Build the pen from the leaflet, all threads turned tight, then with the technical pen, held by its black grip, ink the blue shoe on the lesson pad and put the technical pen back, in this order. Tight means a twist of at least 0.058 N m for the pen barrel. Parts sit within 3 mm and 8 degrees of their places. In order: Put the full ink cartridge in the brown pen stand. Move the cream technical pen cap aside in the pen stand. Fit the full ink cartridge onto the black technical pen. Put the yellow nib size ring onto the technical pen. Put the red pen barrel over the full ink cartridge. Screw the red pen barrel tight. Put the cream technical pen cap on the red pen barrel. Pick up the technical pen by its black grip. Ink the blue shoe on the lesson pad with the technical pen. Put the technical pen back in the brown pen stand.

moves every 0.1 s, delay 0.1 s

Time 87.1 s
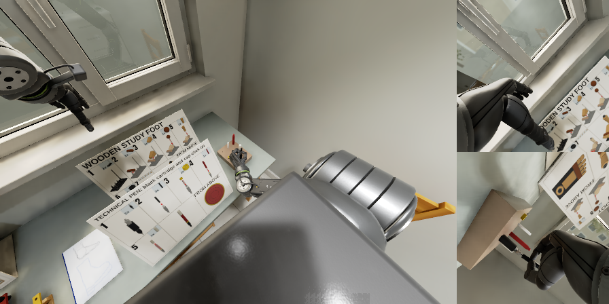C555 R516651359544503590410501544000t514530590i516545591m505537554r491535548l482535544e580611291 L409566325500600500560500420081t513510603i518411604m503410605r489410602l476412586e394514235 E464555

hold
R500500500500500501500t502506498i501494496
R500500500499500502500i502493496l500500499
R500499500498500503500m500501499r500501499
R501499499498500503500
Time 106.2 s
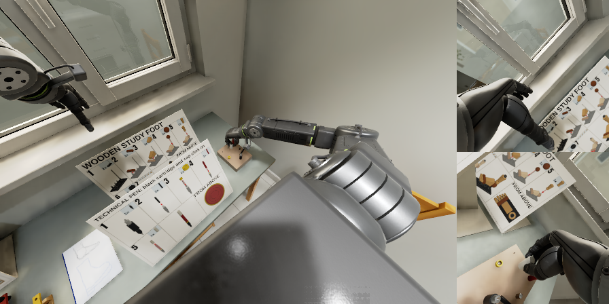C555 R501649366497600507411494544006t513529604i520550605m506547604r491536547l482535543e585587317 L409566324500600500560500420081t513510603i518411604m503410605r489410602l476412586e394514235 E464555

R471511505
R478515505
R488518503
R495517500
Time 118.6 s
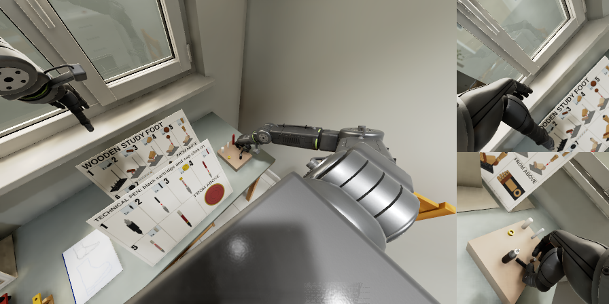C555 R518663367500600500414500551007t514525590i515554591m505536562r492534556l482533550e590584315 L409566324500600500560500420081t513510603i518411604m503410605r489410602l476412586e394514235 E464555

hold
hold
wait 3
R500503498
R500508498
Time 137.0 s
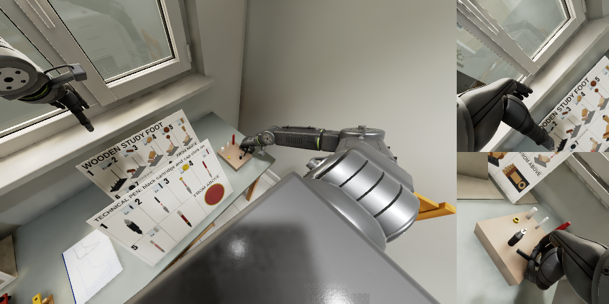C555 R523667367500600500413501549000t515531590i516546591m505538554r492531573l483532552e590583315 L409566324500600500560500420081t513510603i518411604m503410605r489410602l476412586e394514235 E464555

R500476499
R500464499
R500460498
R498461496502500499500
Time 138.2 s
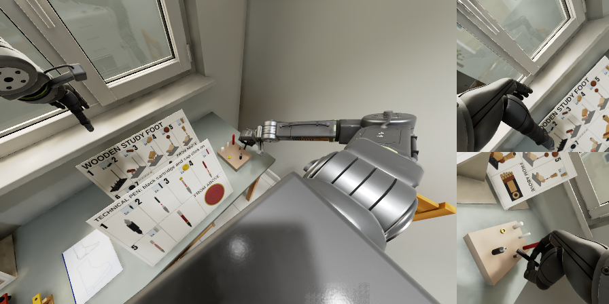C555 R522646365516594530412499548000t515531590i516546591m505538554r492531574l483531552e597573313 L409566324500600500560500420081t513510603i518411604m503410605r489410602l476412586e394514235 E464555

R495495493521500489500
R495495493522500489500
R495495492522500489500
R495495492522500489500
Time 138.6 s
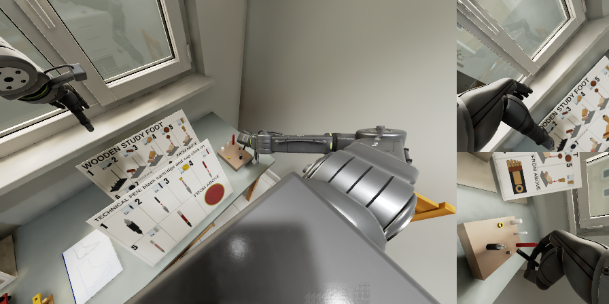C555 R521644364527581552412498548000t515531590i516546591m505538554r492531574l483531552e596583308 L409566324500600500560500420081t513510603i518411604m503410605r489410602l476412586e394514235 E464555

R495495492522500489500
R495496492521499489500
R496496493521499489500
R496496493521500489500
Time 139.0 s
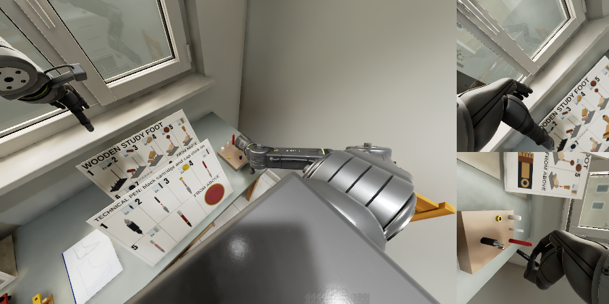C555 R519642362536561571412497547000t515531590i516546591m505538554r492531574l483531552e593592303 L409566324500600500560500420081t513510603i518411604m503410605r489410602l476412586e394514235 E464555

R496496493522500489500e488522488
R495496493522500489500
R496497494522500489500
R496498494521500489500
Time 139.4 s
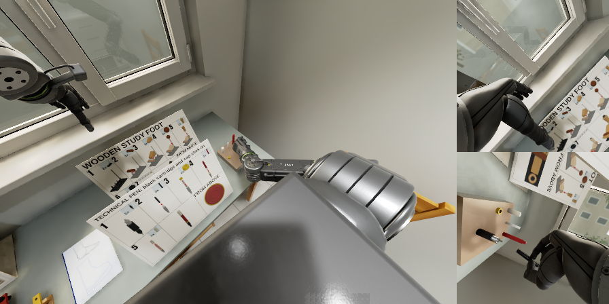C555 R518640361542536583411497546000t515531590i516546591m505538554r492531574l483531552e589600298 L409566324500600500560500420081t513510603i518411604m503410605r489410602l476412586e394514235 E464555

R497498494521500489500e487522481
R497500495520499489500e487521480
R497503495518500490500e487520479
R498508496512500494500e487517481
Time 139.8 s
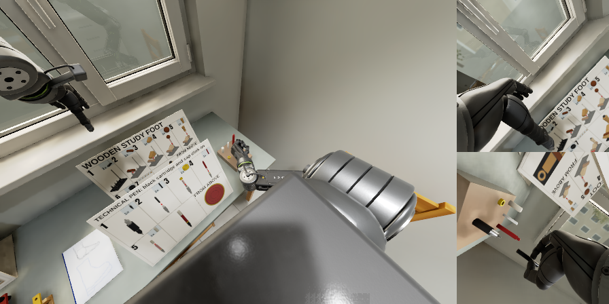C555 R517639359545509589411497545000t515531590i516546591m505538554r492531574l483531552e585607292 L409566324500600500560500420081t513510603i518411604m503410605r489410602l476412586e394514235 E464555

R498514497506500497500e489513486
R499517498
R500517499
R500512499
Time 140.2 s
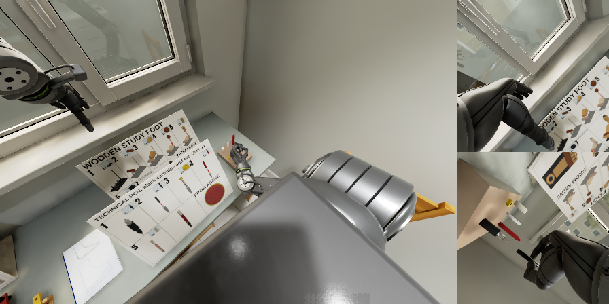C555 R516643359545500589411497545000t515531590i516546591m505538554r492531574l483531552e582611288 L409566325500600500560500420081t513510603i518411604m503410605r489410602l476412586e394514235 E464555

hold
hold
hold
hold
hold
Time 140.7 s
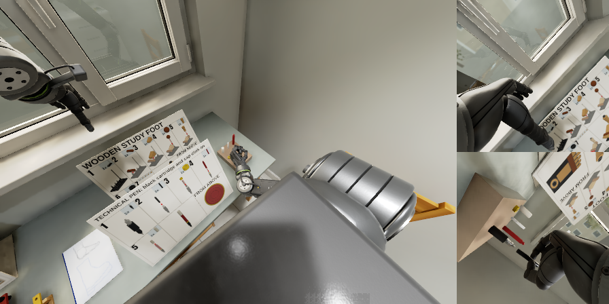C555 R516646359545500589411497545000t515531590i516546591m505538554r492531574l483531552e581611288 L409566324500600500560500420081t513510603i518411604m503410605r489410602l476412586e394514235 E464555

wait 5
R501499500
hold
hold
hold
Rr500499501l501499501
Rr500501503l501500502
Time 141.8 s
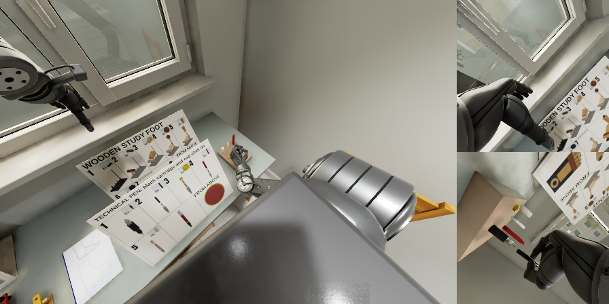C555 R517646359545500589411497545000t515531590i516546591m505538554r492530575l484531553e581611288 L409566324500600500560500420081t513510603i518411604m503410605r489410602l476412586e394514235 E464555

hold
Rr500501503l500500502
Rr500501502
Rr500501502l500499501
Rr500500502l500499501
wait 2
Rr500500502l501500501
hold
Rr500501502
Rr500501502l500499501
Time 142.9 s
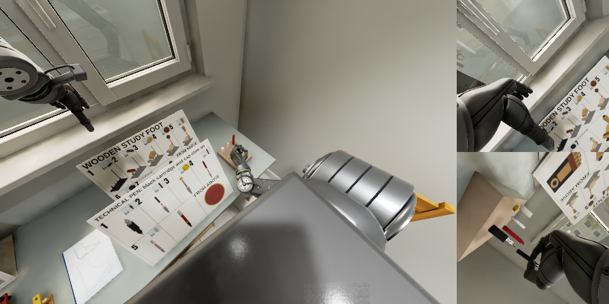C555 R517646359545500589411497545000t515531590i516546591m505538554r492533583l484529558e581611288 L409566324500600500560500420081t513510603i518411604m503410605r489410602l476412586e394514235 E464555

hold
Rl500499501
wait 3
Rr500501502l500499497
hold
Rl500499497
Rr500500502l500499497
hold
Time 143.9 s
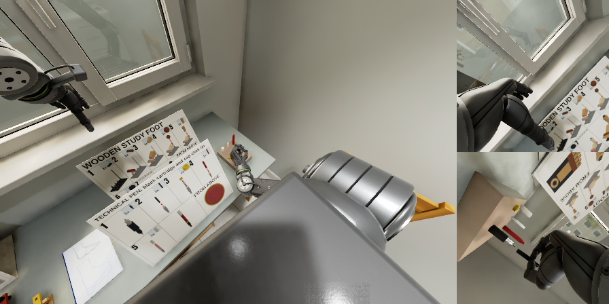C555 R517646359545500589411497545000t515531590i516546591m505538554r492534586l484527554e581611288 L409566324500600500560500420081t513510603i518411604m503410605r489410602l476412586e394514235 E464555

Rr500500502l500500497
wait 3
Rr499501502l500500498
hold
hold
Rr500501502l500501499
hold
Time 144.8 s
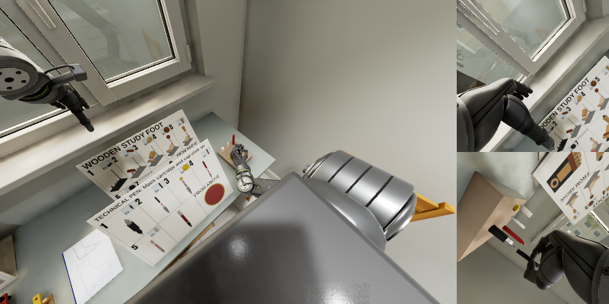C555 R517646359545500589411497545000t515531590i516546591m505538554r491535590l484528550e581611288 L409566324500600500560500420081t513510603i518411604m503410605r489410602l476412586e394514235 E464555

Rr500501502
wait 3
Rr500499501l499501499
hold
hold
Rl500501499
hold
hold
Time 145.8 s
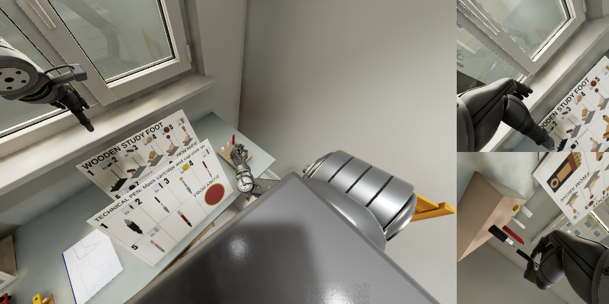C555 R517646359545500589411497545000t515531590i516546591m505538554r491535593l484530547e581611288 L409566324500600500560500420081t513510603i518411604m503410605r489410602l476412586e394514235 E464555

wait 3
R500500500500500502500
R499501501500500504500
R499502501
R499503500
hold
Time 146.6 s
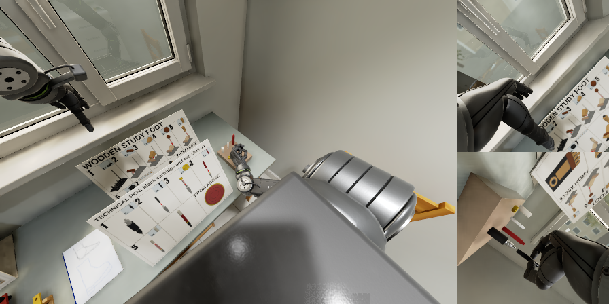C555 R516646360545502589411494545000t515531590i516546591m505538554r491535593l484530547e581611288 L409566324500600500560500420081t513510603i518411604m503410605r489410602l476412586e394514235 E464555

hold
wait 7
R501501499
R501502499
R500503499
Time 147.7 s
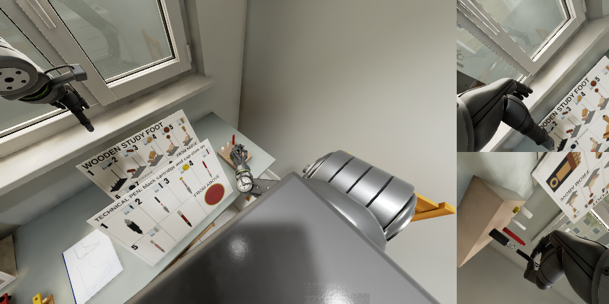C555 R516647360545502589411494545000t515531590i516546591m505538554r491535593l484530547e580612288 L409566324500600500560500420081t513510603i518411604m503410605r489410602l476412586e394514235 E464555

R500503499
R500503499
R500503499
R500504499
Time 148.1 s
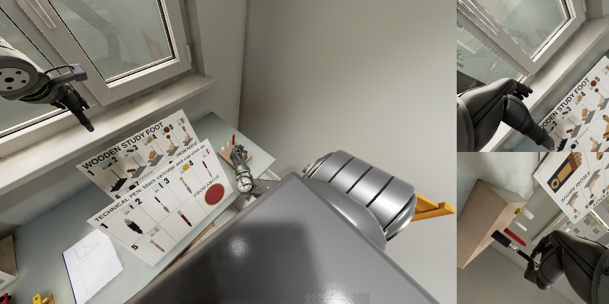C555 R516648360545502589411494545000t514531590i516546591m505538554r491535593l484530547e580612288 L409566325500600500560500420081t513510603i518411604m503410605r489410602l476412586e394514235 E464555

R500504499
hold
hold
hold
Rl499501499
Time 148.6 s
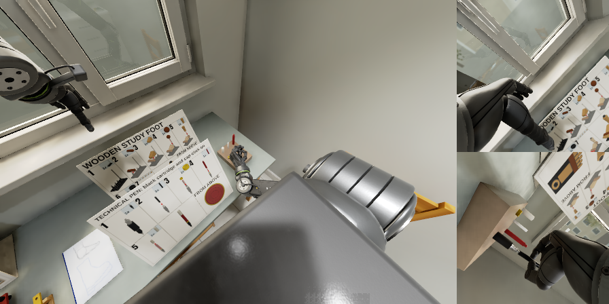C555 R516649360545502589411494545000t514531590i516546591m505538554r491535593l483531547e580612288 L409566325500600500560500420081t513510603i518411604m503410605r489410602l476412586e394514235 E464555

hold
hold
Rr500501501l500501499
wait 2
R501502499
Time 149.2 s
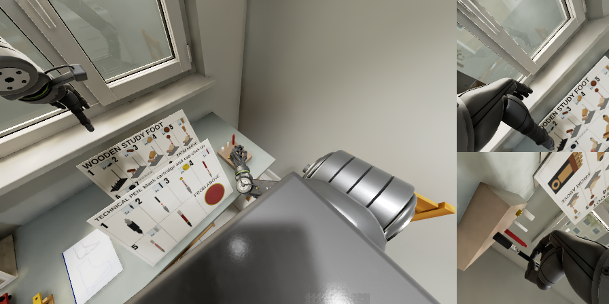C555 R516649360545502589411494545000t514531590i516546591m505538554r491536593l483532546e580612288 L409566325500600500560500420081t513510603i518411604m503410605r489410602l476412586e394514235 E464555

R501503499
R501504499
hold
R501504499r500499499
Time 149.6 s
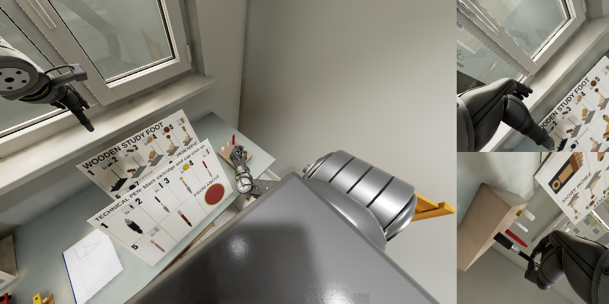C555 R516649360545502589411494545000t514531590i516546592m505538554r491536594l483532546e579612288 L409566325500600500560500420081t513510603i518411604m503410605r489410602l476412586e394514236 E464555

R501504499
hold
hold
R500503499
hold
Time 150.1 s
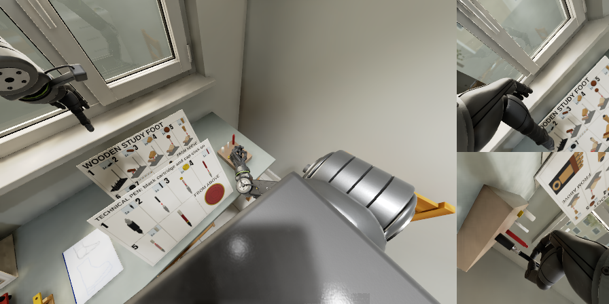C555 R516650360545502589411494545000t514531590i516546592m505538554r491536593l483532546e579613288 L409566325500600500560500420081t513510603i518411604m503410605r489410602l476412586e394514236 E464555

hold
hold
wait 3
R501504499
R501505499
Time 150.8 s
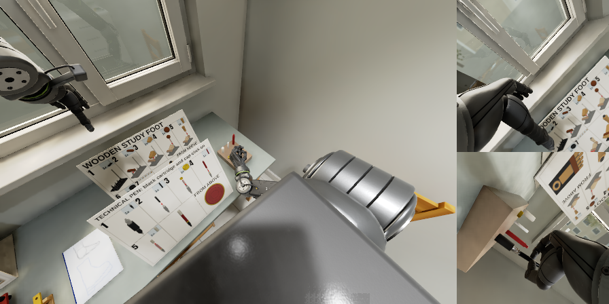C555 R516650360545502589411494545000t514531590i516546592m505538554r491536593l483532546e579613288 L409566325500600500560500420081t513510603i518411604m503410605r489410602l476412586e394514236 E464555

R501506499
R501506499
hold
hold
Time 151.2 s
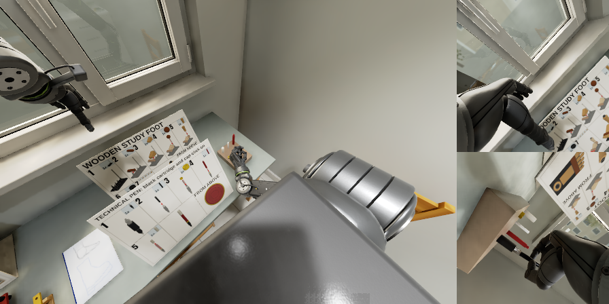C555 R516651360545502589411494545000t514531590i516546592m505538554r490536593l483532546e579613288 L409566325500600500560500420081t513510603i518411604m503410605r489410602l476412586e394514236 E464555

hold
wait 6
R501502499
R501500499
R501499499
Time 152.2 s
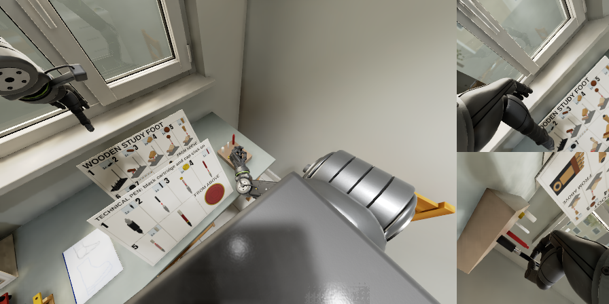C555 R516651360545502589411494545000t514531590i516546592m505538554r490536593l483532546e579613288 L409566325500600500560500420081t513510603i518411604m503410605r489410602l476412586e394514236 E464555

R501497499
R501496499
R501496499
hold
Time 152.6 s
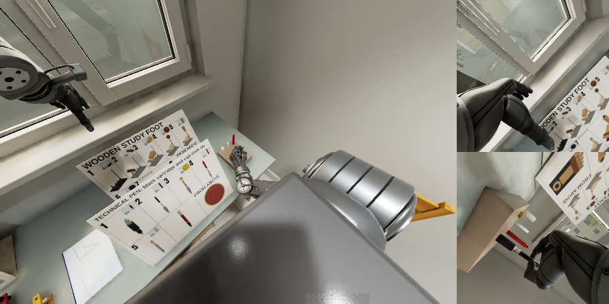C555 R516650359545502589411494545000t515531590i516546592m505538554r491535593l483532546e579612288 L409566325500600500560500420081t513510603i518411604m503410605r489410602l476412586e394514235 E464555

R500498499
hold
Rr500501500
hold
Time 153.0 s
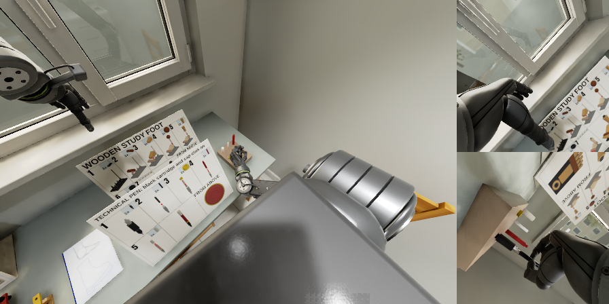C555 R516649359545502589411494545000t515531590i516546592m505538554r491535593l483532546e579612288 L409566324500600500560500420081t513510603i518411604m503410605r489410602l476412586e394514235 E464555

hold
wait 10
R500500499
R500502499
hold
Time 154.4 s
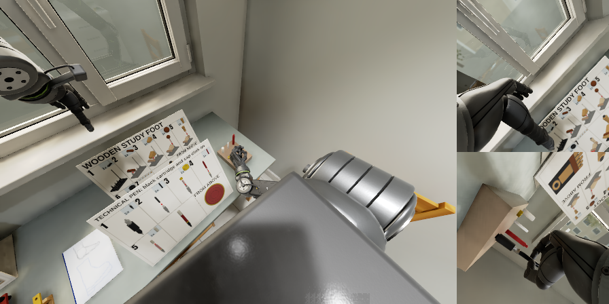C555 R516650359545502589411494545000t515531590i516546592m505538554r491536593l483532546e579612288 L409566324500600500560500420081t513510603i518411604m503410605r489410602l476412586e394514235 E464555

hold
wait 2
Rt500501499i500498499
Rt500501500i500499500
Rt500499500i500501500
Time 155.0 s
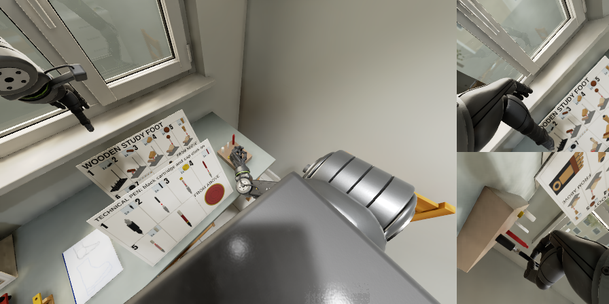C555 R516650359545502589411494545000t515531590i516546592m505538554r491536593l483532546e579613288 L409566324500600500560500420081t513510603i518411604m503410605r489410602l476412586e394514235 E464555

Rt500498500i500502500
Rt500497500i500503500
Rt500497500i500504500r500498498
Rt500492502i499509500m500499504r501494479l500500502
Rm500500505r502495470l500500503
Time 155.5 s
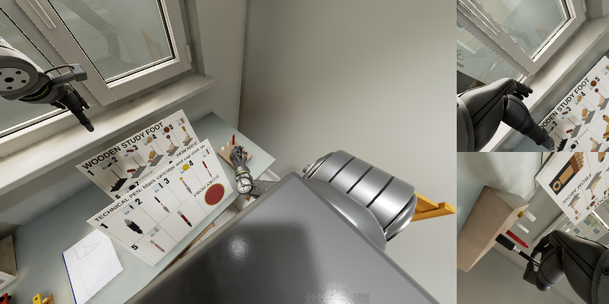C555 R516650359545502589411494545004t515528590i516551592m505538554r491534591l483532546e579613288 L409566324500600500560500420081t513510603i518411604m503410605r489410602l476412586e394514235 E464555

Rt500495501i499505500m500500505r500502471l500501503
Rt499499499m500500505r499505482l500501502
Rt499500499r499503492
Rr499500498l500500501
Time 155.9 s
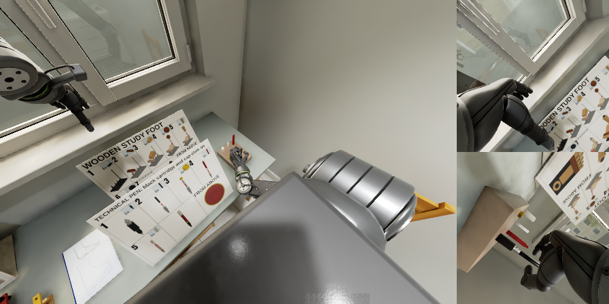C555 R516650359545502589411494545013t514522591i515557592m505537561r492534556l483533549e579613288 L409566324500600500560500420081t513510603i518411604m503410605r489410602l476412586e394514235 E464555

Rr500499500
R501498499l500500501
R501494499
R501490499
R500481499
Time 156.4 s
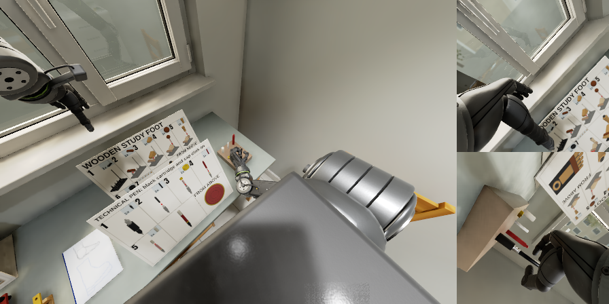C555 R516649359545502589411494545013t514522590i515557592m505537562r492534556l482533550e580612288 L409566324500600500560500420081t513510603i518411604m503410605r489410602l476412586e394514235 E464555

R500472499
R500465499
R500465499
R500473499
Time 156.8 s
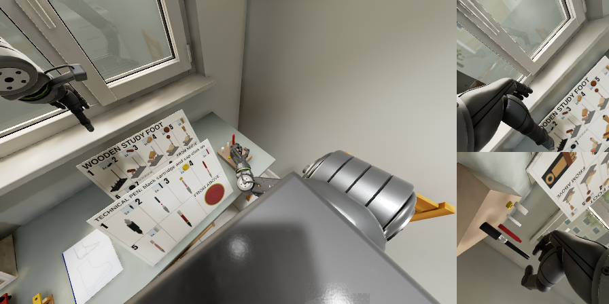C555 R516640359545502589411494545013t514522590i515557592m505537562r492534556l482533550e584609289 L409566324500600500560500420081t513510603i518411604m503410605r489410602l476412586e394514235 E464555

R500484499
hold
hold
hold
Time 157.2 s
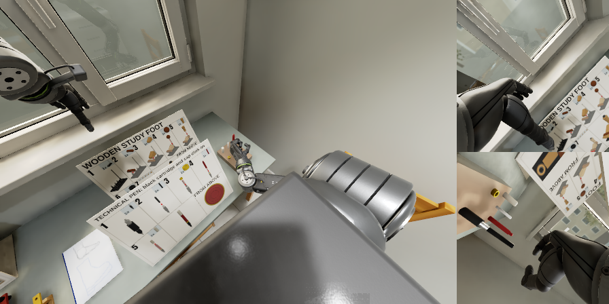C555 R516635359545502589411494545013t514522590i515557592m505537562r492534556l482533550e585608289 L409566324500600500560500420081t513510603i518411604m503410605r489410602l476412586e394514235 E464555

R501498499494499502500
R501496499487498505500
R501495499481497507500
R501495499478496508500e515481514
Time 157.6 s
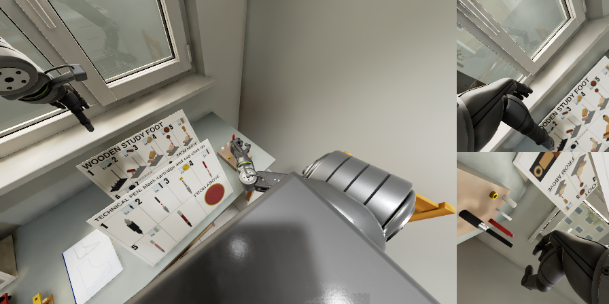C555 R516634359543515589410496544013t514522590i515557592m505537562r492534556l482533550e587606290 L409566324500600500560500420081t513510603i518411604m503410605r489410602l476412586e394514235 E464555

R500494500478496508500e515479518
R500494500478496508500
R500494500478497508500
R501494499477497507500
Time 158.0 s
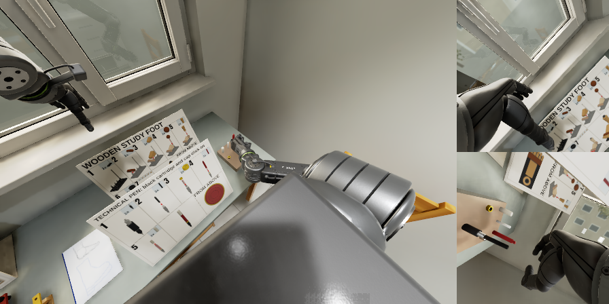C555 R516633360536542583409499540013t514522590i515557592m505537562r492534556l482533550e593598296 L409566324500600500560500420081t513510603i518411604m503410605r489410602l476412586e394514235 E464555

R501494499477497507500
R501494500478496508500
R501495501478496508500
R501495501478497508500
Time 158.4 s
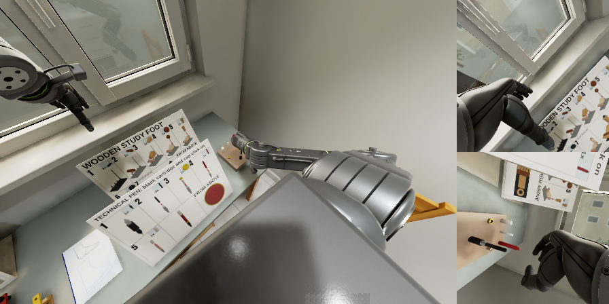C555 R516632360528565570407501537013t514522590i515557592m505537562r492534556l482533550e597587303 L409566324500600500560500420081t513510603i518411604m503410605r489410602l476412586e394514235 E464555

R501496501477497508500
R501496501477497508500
R501496501477496508500
R501496501477496508500
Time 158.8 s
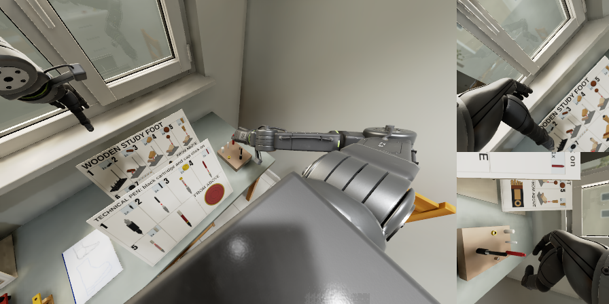C555 R516632360519584551405502532013t514522590i515557592m505537562r492534556l482533550e599573311 L409566324500600500560500420081t513510603i518411604m503410605r489410602l476412586e394514235 E464555

R501496501477497508500
R501496501477497508500
R501496502478497507500
R502497502478497508500
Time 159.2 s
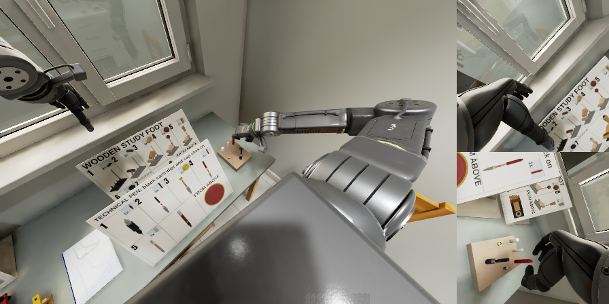C555 R516632360510596527404502528013t514522590i515557592m505537562r492534556l482533550e598560317 L409566324500600500560500420081t513510603i518411604m503410605r489410602l476412586e394514235 E464555

R501497502478497508500
R500498501479496508500
R498498500484490505500
R495498498491483502500
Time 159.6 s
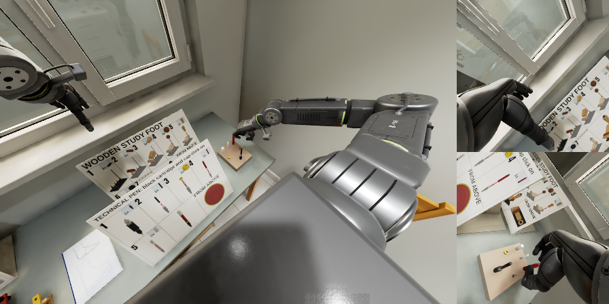C555 R516631360501600503403500522013t514522590i515557592m505537562r492534556l482533550e597562317 L409566324500600500560500420081t513510603i518411604m503410605r489410602l476412586e394514235 E464555

R494499498496478500500
R492501497499476500500
R492502497499476500500
R492503497499476499500
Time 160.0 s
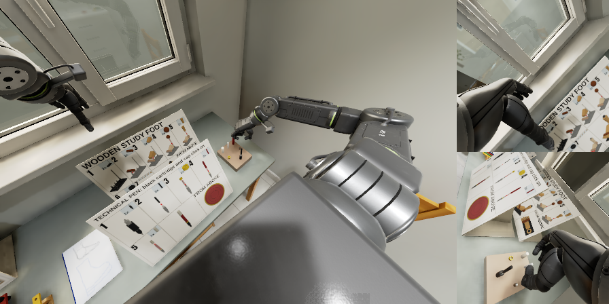C555 R514632360500600499400500495013t514522590i515557592m505537562r492534556l482533550e593573318 L409566324500600500560500420081t513510603i518411604m503410605r489410602l476412586e394514235 E464555

R493503498499476499500
R493503498500476499500
R492502498500476499500
R492502498500477499500e477508515
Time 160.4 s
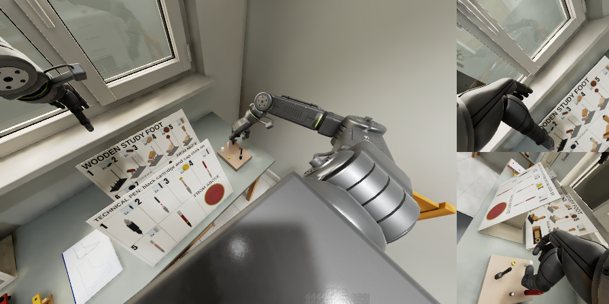C555 R511633359502600499406501467013t514522590i515557592m505537562r492534556l482533550e586581321 L409566324500600500560500420081t513510603i518411604m503410605r489410602l476412586e394514235 E464555

R492502498499477499500e477501517
R493502498499477499500e478495519
R493503498499476499500e477495518
R492503498500476499500e477493519
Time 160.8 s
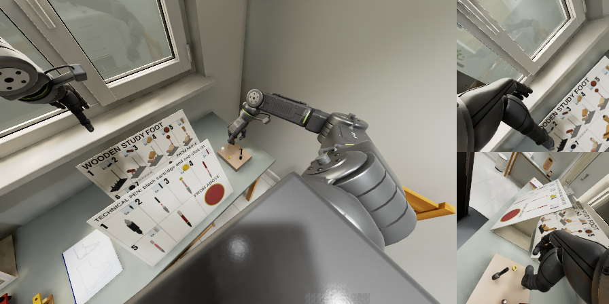C555 R509635359503600498419501442013t514522590i515557592m505537562r492534556l482533550e579580326 L409566324500600500560500420081t513510603i518411604m503410605r489410602l476412586e394514235 E464555

R492502498500476499500e476487521
R492502498500477499500e476479523
R493502498499477499500e474473524
R493502498499477499500e472472523
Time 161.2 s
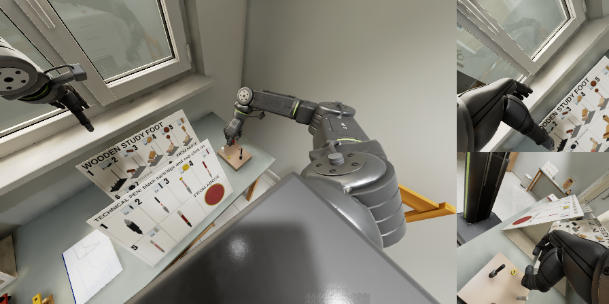C555 R506636359504600499439501421013t514522590i515557592m505537562r492534556l482533550e571574334 L409566324500600500560500420081t513510603i518411604m503410605r489410602l476412586e394514235 E464555

R493502498499476499500e469473521
R493503498500476499500e467473519
R494503498500476499500e465474517
R495503499500477499500e464474515
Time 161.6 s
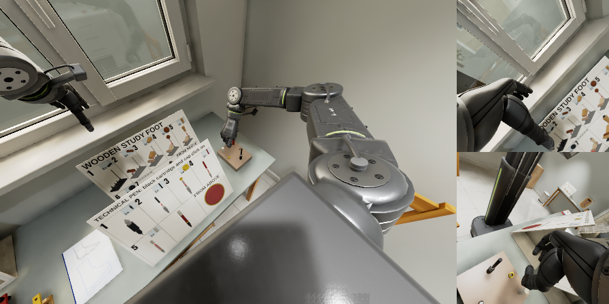C555 R503637358505600499464501407013t514522590i515557592m505537562r492534556l482533550e561565340 L409566324500600500560500420081t513510603i518411604m503410605r489410602l476412586e394514235 E464555

R495503499499477499500e461478513
R495505499499478498500e459479510
R496513498500483498500e463491507
R496522498500489499500e469503503
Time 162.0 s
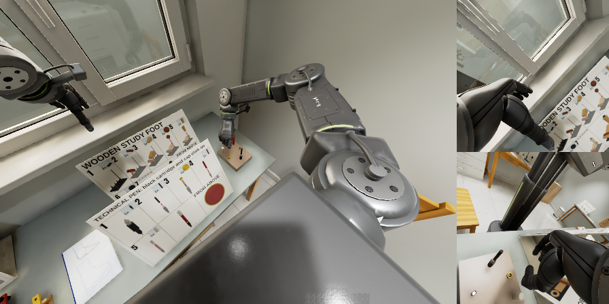C555 R502639359506600500489500401013t514522590i515557592m505537562r492534556l482533550e548557344 L409566324500600500560500420081t513510603i518411604m503410605r489410602l476412586e394513235 E464555

R498528498
R499528499
R500520499
hold
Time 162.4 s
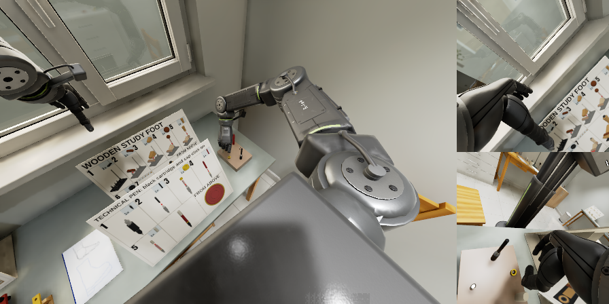C555 R501648358507600499493500400013t514522590i515557592m505537562r492534556l482533550e542562343 L409566324500600500560500420081t513510603i518411604m503410605r489410602l476412586e394513234 E464555

R500502498
hold
hold
hold
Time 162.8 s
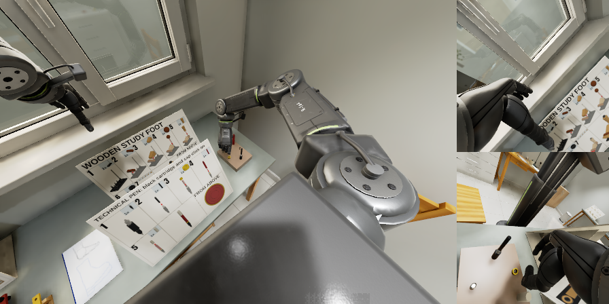C555 R501649358507600500493500400013t514522590i515557592m505537562r492534556l482533550e542563343 L409566324500600500560500420081t513510603i518411604m503410605r489410602l476412586e394513235 E464555

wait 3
R500511499
R499523499
R498536499
R498541499
R498537499501499500500
